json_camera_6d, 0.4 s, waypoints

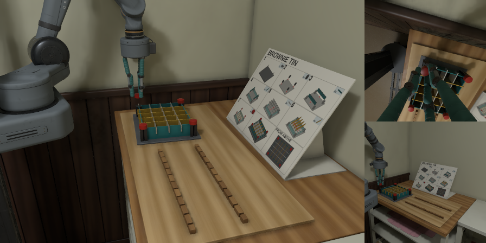R -165 -107 1127, 0 91 41, 32 -39 87, 25. Base. Camera 470, 0 -91 -41
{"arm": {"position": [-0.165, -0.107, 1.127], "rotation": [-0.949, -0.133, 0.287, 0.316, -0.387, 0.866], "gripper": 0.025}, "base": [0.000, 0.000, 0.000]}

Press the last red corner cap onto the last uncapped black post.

{"arm": {"position": [-0.164, -0.078, 1.140], "rotation": [-0.949, -0.131, 0.287, 0.315, -0.389, 0.866], "gripper": 0.015}, "base": [0.000, 0.000, 0.000]}
